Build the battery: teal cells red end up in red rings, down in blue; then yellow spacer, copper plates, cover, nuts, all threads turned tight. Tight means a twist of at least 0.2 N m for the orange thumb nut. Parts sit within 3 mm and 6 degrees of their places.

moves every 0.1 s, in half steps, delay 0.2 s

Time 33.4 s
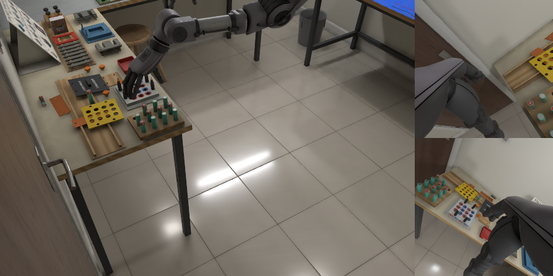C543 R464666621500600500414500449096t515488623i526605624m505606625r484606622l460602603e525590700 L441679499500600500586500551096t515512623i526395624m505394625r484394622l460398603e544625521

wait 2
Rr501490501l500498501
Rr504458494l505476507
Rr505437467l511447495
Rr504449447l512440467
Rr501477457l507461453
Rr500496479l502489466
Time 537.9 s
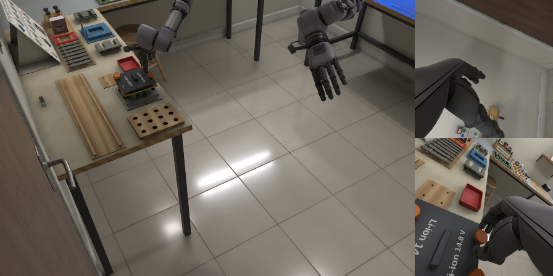C543 R423720592500600500472500596035t515522624i523571625m505571626r489540565l473537559e472650634 L579666472540578451531539587096t515512623i526395624m505394625r484394622l460398603e617646582

R500470500
R500476500
R500486500
hold
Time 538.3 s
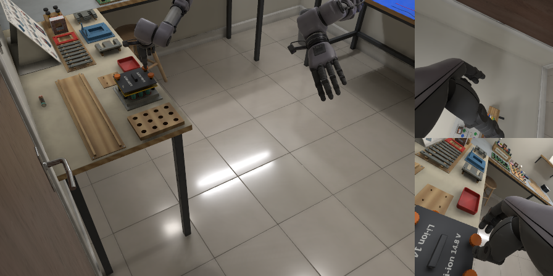C543 R423714592500600500472500596035t515522624i523571625m505571626r489540566l473537559e472650635 L579666472540578451531539587096t515512623i526395624m505394625r484394622l460398603e617646582

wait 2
Rt500499501i500502501m500499499
Rt500491502i501511502m500489492
Rt500479501i502523501m500475474
Rt500471499i502525500m500474463
Rt500475497i502522497m500486463
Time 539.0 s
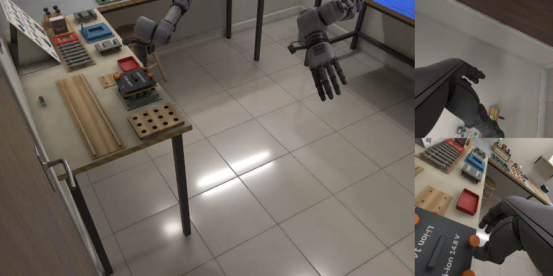C543 R423713592500600500472500596037t515520625i523575627m505568623r489540566l473537559e472650636 L579666472540578451531539587096t515512623i526395624m505394625r484394622l460398603e617646582

Rm500498477
Rm500499489
Rm500499494
hold
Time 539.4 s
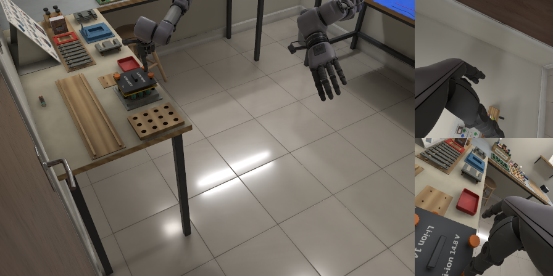C543 R423713592500600500472500596069t515490624i526603625m505544580r489540566l473537559e472650636 L579666472540578451531539587096t515512623i526395624m505394625r484394622l460398603e617646582

hold
hold
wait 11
R500488500500494500500t500506501i499496501
R500476500500484500500t500509501i499492501
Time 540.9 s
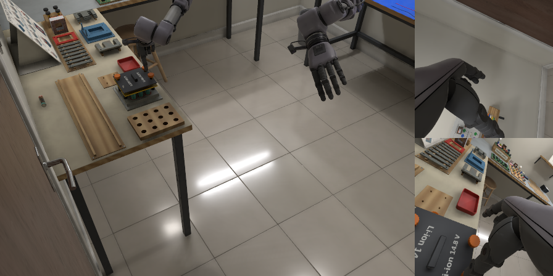C543 R423713592500600500472500596071t515488623i526605625m505543574r489540566l473537559e472650636 L579666472540578451531539587096t515512623i526395624m505394625r484394622l460398603e617646582

R500460500502472499500t500511501i499490501
R500446500502462499500t500511500i499490500
R496438501502456499500t500511500i499490500
R488438501502450499500t500511500i499490500
